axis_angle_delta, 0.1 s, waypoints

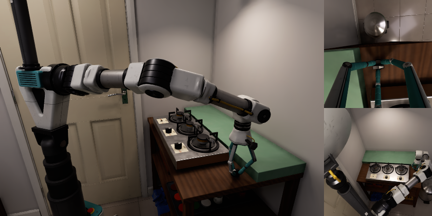R 182 -841 825, 0 1 -100, -1 100 1, 22, tips 0 -14 198, 16 7 198, -18 11 199. Base. Camera -526 -797 1335, 88 36 -32, 37 -93 -3

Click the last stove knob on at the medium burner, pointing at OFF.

position: 0.0 0.1 5.5; rotation: 0.98 -0.15 0.10 0.1; gripper: 0.7; thumb: 0.0 0.8 -0.2; index: -1.0 -0.4 -0.3; middle: 1.3 -0.7 -0.4
base: 0.0 -0.1 0.0
